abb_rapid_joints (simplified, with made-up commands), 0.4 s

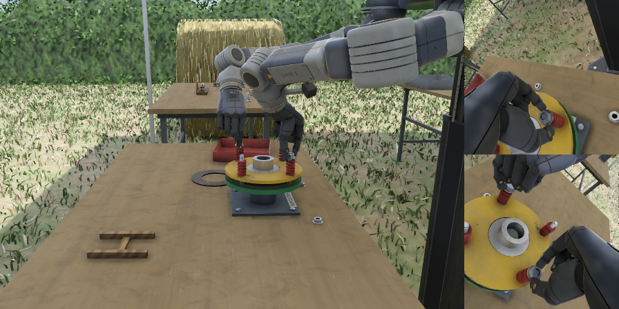R joints 33 74 -86 76 103 -68 -55, 504 -55 156, 0 -1 -100, -3 100 -1, 6, tips 14 31 124, 16 60 125, 7 44 72, -10 41 64, -21 40 58. L joints 35 82 -98 90 119 -74 -81, 384 63 154, 0 0 -100, 63 78 0, 13, tips 15 -28 124, 15 -67 125, 6 -45 63, -11 -43 56, -22 -42 51. Torso joints 641. Base. Camera 552 991 424, -3 -96 -28, -100 3 -1
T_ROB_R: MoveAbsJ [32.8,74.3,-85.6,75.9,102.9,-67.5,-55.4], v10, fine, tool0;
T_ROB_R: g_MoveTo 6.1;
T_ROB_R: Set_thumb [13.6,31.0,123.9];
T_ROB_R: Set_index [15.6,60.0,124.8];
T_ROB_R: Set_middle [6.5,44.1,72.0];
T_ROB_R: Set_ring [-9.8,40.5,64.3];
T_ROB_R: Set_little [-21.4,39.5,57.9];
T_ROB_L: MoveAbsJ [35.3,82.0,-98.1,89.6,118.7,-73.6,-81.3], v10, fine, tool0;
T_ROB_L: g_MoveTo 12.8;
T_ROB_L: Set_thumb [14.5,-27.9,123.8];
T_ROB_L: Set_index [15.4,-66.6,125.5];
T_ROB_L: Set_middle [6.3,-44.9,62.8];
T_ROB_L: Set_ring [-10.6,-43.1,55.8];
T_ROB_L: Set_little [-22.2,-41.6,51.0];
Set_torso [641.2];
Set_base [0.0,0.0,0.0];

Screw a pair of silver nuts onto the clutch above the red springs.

T_ROB_R: MoveAbsJ [39.9,76.4,-93.4,94.0,76.8,-50.7,-1.3], v200, fine, tool0;
T_ROB_R: g_MoveTo 0.0;
T_ROB_R: Set_thumb [17.0,40.9,121.6];
T_ROB_R: Set_index [16.7,52.9,122.8];
T_ROB_R: Set_middle [6.6,44.2,67.7];
T_ROB_R: Set_ring [-9.8,41.0,61.3];
T_ROB_R: Set_little [-21.4,40.5,54.6];
T_ROB_L: MoveAbsJ [46.8,87.6,-105.5,106.8,106.8,-44.9,-40.8], v200, fine, tool0;
T_ROB_L: g_MoveTo 13.0;
T_ROB_L: Set_thumb [14.3,-27.6,123.8];
T_ROB_L: Set_index [15.5,-66.5,125.4];
T_ROB_L: Set_middle [6.2,-44.9,62.7];
T_ROB_L: Set_ring [-10.8,-43.3,55.4];
T_ROB_L: Set_little [-21.5,-41.7,51.6];
Set_base [-0.1,-0.1,0.0];
